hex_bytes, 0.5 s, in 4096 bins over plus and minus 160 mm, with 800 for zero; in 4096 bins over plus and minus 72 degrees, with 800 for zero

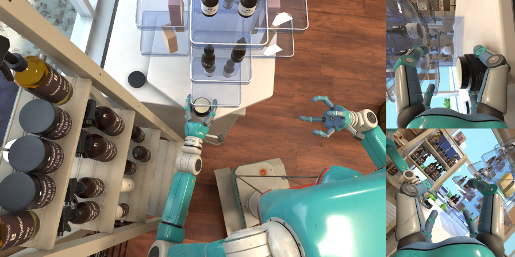R 375 767 210, -92 -40 -2, 2 -10 99, 84, tips 0 -49 123, 48 0 123, 0 48 123, -48 0 123. L 30 870 279, 21 6 98, 68 71 -19, 106, tips 0 60 123, 59 0 123, 0 -59 123, -61 0 123. Camera 1784, 0 98 22, 100 0 0

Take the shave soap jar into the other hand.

80080080080080080055F8008008008008008008008008008008008007FB7FC69D7F77F87F6283800800800800800800800800800800800800
